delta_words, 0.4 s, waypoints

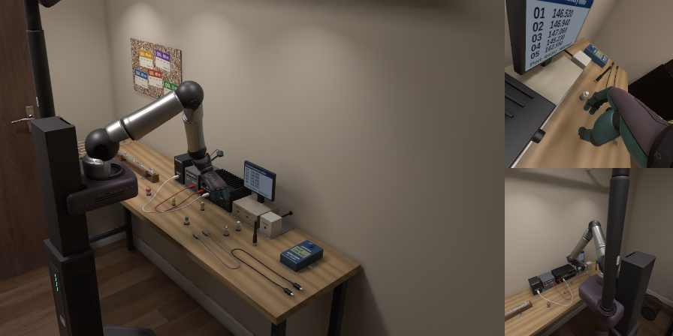R -101 877 1667, 7 100 3, 70 -3 -71, 34, tips 15 23 125, 24 71 126, 6 71 125, -10 40 66, -22 39 59. Base. Camera 969, 2 40 92, 100 -4 0

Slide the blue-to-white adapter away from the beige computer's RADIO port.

R right 72 down 9 near 78 tipaway 2 cw 4 tipright 1 open 1t500500500i500500500m500500500r500500500l500500500 B500500500
